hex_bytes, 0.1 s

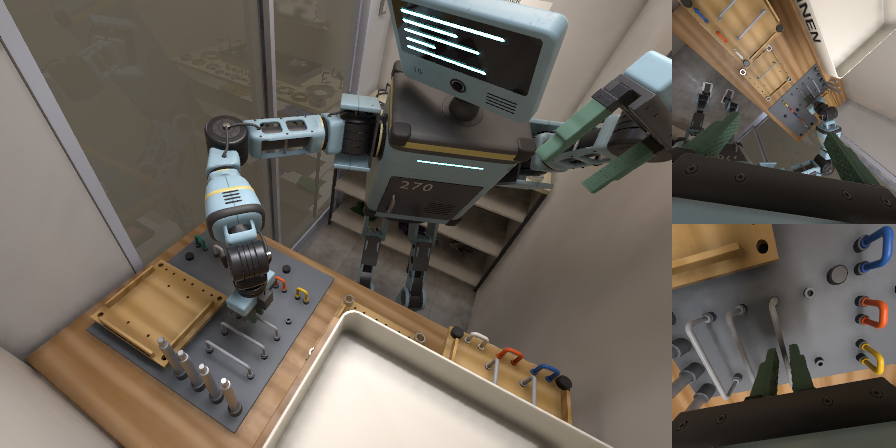R -125 704 388, 0 100 0, 46 0 89, 16. L 323 197 333, -43 90 -1, -89 -42 -17, 110. Base. Camera 780, 7 70 71, 100 -10 0

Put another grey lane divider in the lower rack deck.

7FE80083C800800800DB8800800800800800800000800800800
